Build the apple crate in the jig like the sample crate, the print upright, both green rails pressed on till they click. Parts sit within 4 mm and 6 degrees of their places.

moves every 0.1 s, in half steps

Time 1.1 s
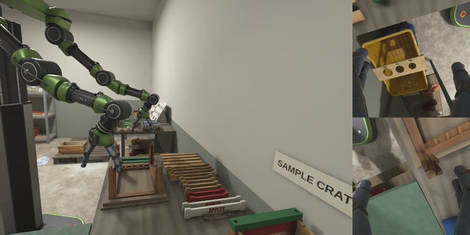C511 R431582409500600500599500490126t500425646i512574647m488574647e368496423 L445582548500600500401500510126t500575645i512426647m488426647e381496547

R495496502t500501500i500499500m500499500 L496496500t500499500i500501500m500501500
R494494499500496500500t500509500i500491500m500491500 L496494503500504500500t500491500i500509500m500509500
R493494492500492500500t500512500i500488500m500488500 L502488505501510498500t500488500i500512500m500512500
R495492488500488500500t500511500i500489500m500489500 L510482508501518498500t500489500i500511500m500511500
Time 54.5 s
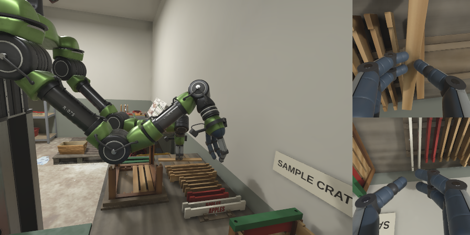C511 R541561396527596512471496596012t500485645i512514646m488514646e450555395 L508602486501600508491492599008t500512644i512488646m488488646e422554477

L424480389517538507500
L414490407512542507500
L407498424507544504500
L405502448500546500500
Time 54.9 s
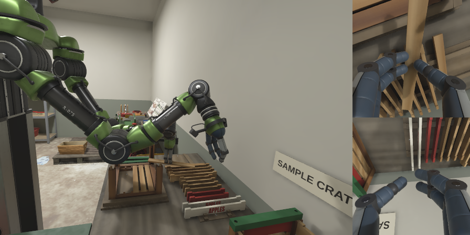C511 R541561396527596512471496596012t500485645i512514646m488514646e450555395 L496599468501599517515483597008t500512644i512488646m488488646e410563470

L404506467496546500500
L404506479494546499500
L404508484493548501500
L407510483494548499500
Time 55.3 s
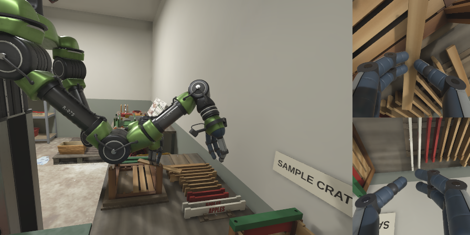C511 R541561396527596512471496596012t500485645i512514646m488514646e450555395 L478600460506599513544485588008t500512644i512488646m488488646e392574473

L406510485496548500500
L409512482497548501500
L412512481499548502500
L418512480500548500500
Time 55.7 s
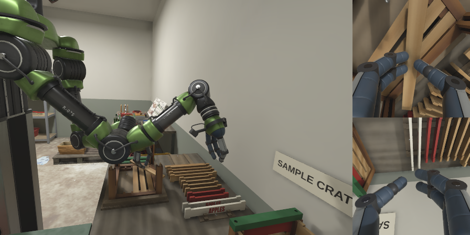C511 R541561396527596512471496596012t500485645i512514646m488514646e450555395 L462603457509599509568487572008t500512644i512488646m488488646e375580479

L424510476500548500500
L431512476500548500500
L440512476502546501500
L452514480504546500500
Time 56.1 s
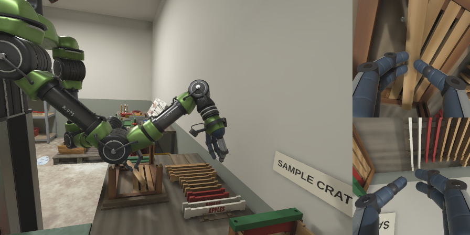C511 R541561396527596512471496596012t500485645i512514646m488514646e450555395 L450605452512599507586487549008t500512644i512488646m488488646e362583486

L465514485504542500500
L478514490503536499500
L489512496503528499500
L496508498501518498500
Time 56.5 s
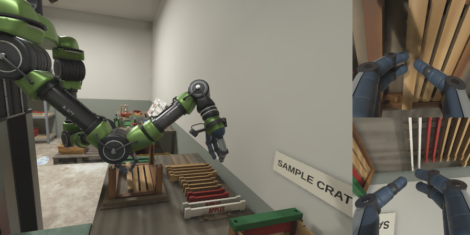C511 R541561396527596512471496596012t500485645i512514646m488514646e450555395 L446607450513599506595486528008t500512644i512488646m488488646e356583490

L500504500500510500500
L500500500
hold
hold
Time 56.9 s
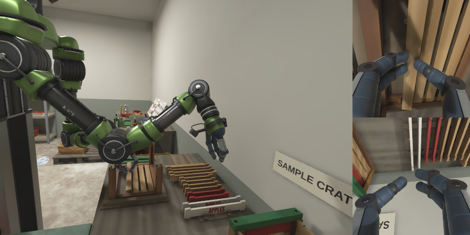C511 R541561396527596512471496596012t500485645i512514646m488514646e450555395 L446608450513599506596486524008t500512644i512488646m488488646e355583491

L495504502502500496500
L493508501
L493512501502500496500
L496508500
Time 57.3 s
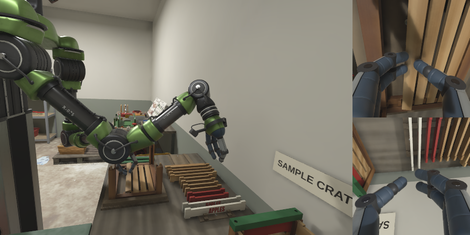C511 R541561396527596512471496596012t500485645i512514646m488514646e450555395 L445609450515599507596484524008t500512644i512488646m488488646e354583492

L496506498501500498500
L497502496
L499502497
L498504499496498498500
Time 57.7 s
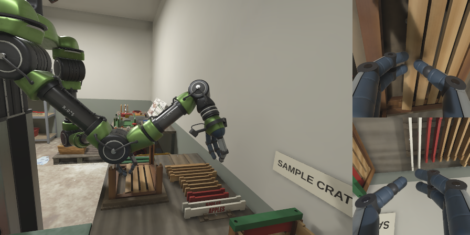C511 R541561396527596512471496596012t500485645i512514646m488514646e450555395 L445610450516599507596483524008t500512644i512488646m488488646e354583492

L499506502
L496506503496500500500
hold
L493502501
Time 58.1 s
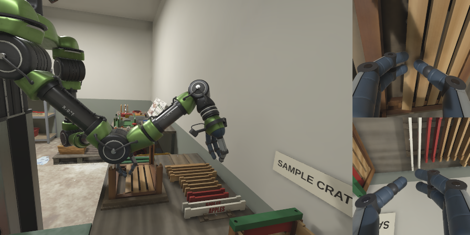C511 R541561396527596512471496596012t500485645i512514646m488514646e450555395 L445611450516599505596484525008t500512644i512488646m488488646e353583492

L496502500497500505500
L499502502496500511500
L504504502495500518500
L505506503495500522500
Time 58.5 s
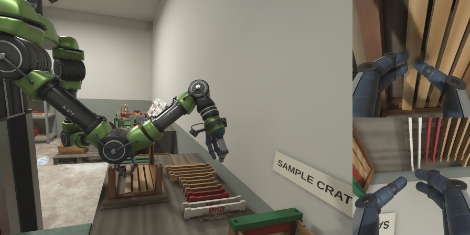C511 R541561396527596512471496596012t500485645i512514646m488514646e450555395 L445612450509600503596491525008t500513644i512488646m488488646e354583491

hold
L502500501497500510500
hold
hold
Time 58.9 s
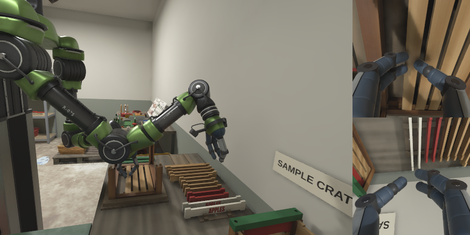C511 R541561396527596512471496596012t500485645i512514646m488514646e450555395 L445612450502600501597497525008t500513644i512488646m488488646e357583489

hold
L499500502
Lt500491496i500507497m500507497
Lt500499499i500501499m500501499
Lt500504501i500496500m500496500
Lt500506501i500496500m500496500
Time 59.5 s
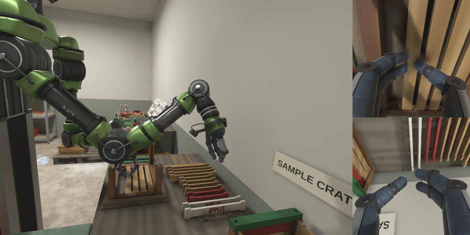C511 R541561396527596512471496596012t500485645i512514646m488514646e450555395 L446612450502600501597497525010t500514644i512486646m488486646e357583489

Li500495501m500495501
Lt500503501i500498501m500498501
Li500499500m500499500
L498496499
L498484499500498500500
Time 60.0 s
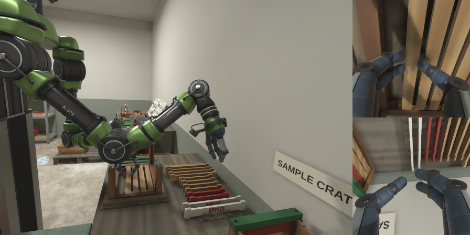C511 R541561396527596512471496596012t500485645i512514646m488514646e450555395 L446612450503600501597497525018t500518646i512483647m488483647e357583489

L499470502500496500500
L505458507496488500500
L515450518490480501500
L539444537486470501500
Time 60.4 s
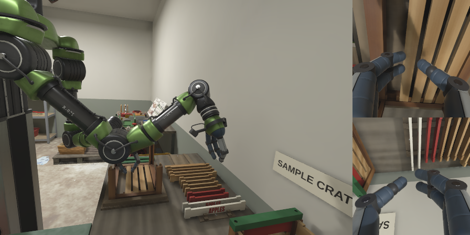C511 R541561396527596512471496596012t500485645i512514646m488514646e450555395 L447606451502600499595498531018t500518646i512483646m488483646e360583488

L560438556483464502500
L579438571483462502500
L588440581483460502500
L592446585483460502500
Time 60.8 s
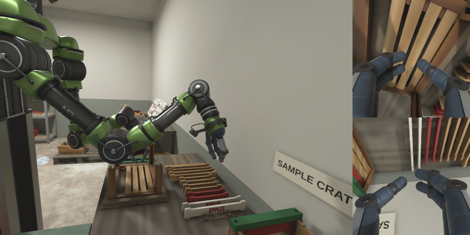C511 R541561396527596512471496596012t500485645i512514646m488514646e450555395 L459596462502599489586504551018t500518646i512483646m488483646e371581485

L591454587482458504500
L591466584483458506500
L589480579484458509500
L586496572487458511500
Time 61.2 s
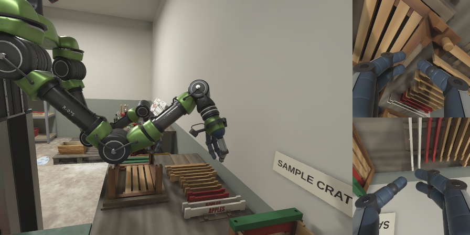C511 R541561396527596512471496596012t500485645i512514646m488514646e450555395 L475590476503598478570513570018t500518646i512483646m488483646e387577486

L584510567489456512500
L582522563492456514500
L581528561495456513500
L577532551499456513500
